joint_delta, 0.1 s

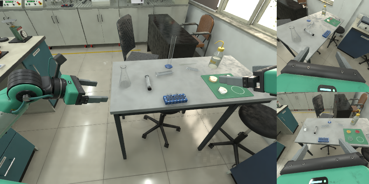R joints 53 59 -16 144 -111 90 37, 473 -244 375, 78 32 -54, 43 -90 8, 110. L joints 20 56 -5 141 -105 68 8, 467 206 260, 56 -64 -53, -75 -67 3, 95. Torso joints 623. Base. Camera 134 11 598, 71 9 -70, 13 -99 0

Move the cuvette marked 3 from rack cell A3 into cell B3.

R500501501500501500500500 L603431375453457522489492 B500500500
